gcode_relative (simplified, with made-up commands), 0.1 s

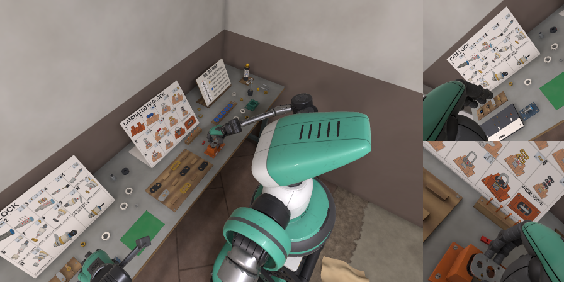R 499 -256 58, 4 -1 -100, 100 0 4, 27, tips 14 24 124, 24 66 125, 6 67 126, -10 42 56, -22 42 51. L 328 498 381, 0 0 -100, -100 0 0, 96, tips 15 12 123, 21 -106 124, 4 -106 125, -13 -107 122, -28 -104 102. Base. Camera 12 469 1127, 37 -52 -77, -82 -57 0

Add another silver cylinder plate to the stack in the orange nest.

T1 G91 G1 X0.4 Y0.7 Z0.0 A-0.7 B0.1 C0.0 S12.6
